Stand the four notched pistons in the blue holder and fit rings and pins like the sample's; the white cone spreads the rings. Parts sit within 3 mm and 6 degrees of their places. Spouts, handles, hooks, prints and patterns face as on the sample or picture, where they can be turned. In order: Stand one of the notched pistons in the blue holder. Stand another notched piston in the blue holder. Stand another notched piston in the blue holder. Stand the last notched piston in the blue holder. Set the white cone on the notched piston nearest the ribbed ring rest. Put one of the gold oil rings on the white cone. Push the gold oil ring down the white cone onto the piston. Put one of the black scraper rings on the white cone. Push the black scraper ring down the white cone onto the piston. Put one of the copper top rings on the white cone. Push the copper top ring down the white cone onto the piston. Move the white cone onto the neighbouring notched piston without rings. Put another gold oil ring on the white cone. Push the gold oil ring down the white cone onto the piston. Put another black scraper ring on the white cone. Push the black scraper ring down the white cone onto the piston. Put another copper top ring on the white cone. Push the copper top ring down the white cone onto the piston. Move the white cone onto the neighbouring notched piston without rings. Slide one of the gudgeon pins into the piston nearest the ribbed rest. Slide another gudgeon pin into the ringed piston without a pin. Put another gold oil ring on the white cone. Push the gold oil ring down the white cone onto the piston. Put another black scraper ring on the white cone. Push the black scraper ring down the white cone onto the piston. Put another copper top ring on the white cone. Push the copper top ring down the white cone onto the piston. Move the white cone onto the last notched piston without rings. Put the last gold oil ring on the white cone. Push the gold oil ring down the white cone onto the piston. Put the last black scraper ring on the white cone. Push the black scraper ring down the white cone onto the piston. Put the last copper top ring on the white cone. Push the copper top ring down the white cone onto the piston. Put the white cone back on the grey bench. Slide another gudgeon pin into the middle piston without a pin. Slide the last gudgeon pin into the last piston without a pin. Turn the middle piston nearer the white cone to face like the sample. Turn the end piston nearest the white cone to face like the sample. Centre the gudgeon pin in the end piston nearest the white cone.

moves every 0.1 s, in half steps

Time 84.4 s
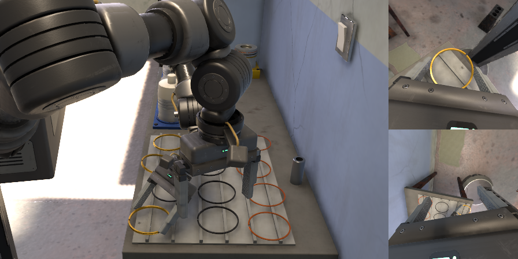C528 R510611390500600500410500457110e467532346 L475669450445571456437500577100e489582531

L505460581498484500500
L507462599498480500500
L505464605500478500500
L505466605500478502500
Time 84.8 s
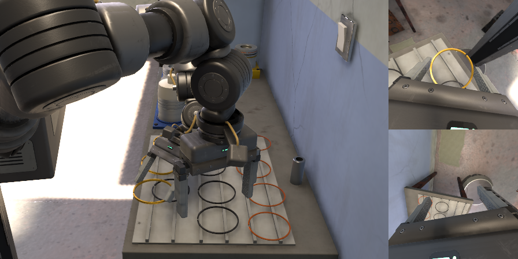C528 R510611390500600500410500457110e467532346 L476661469452571448426500568100e487575556

L507468605500480502500
L507468605500480500500
L507466607500478500500e446466610
L507468607500478500500e439470605
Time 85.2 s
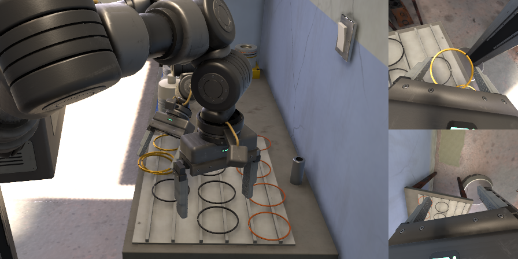C528 R510611390500600500410500457110e467532346 L477654491461571441417500555100e477568581

L507468607500478502500e430488610
L507468605500478502500e422494603
L509466607500478500500
L507466605500478500500e412492585
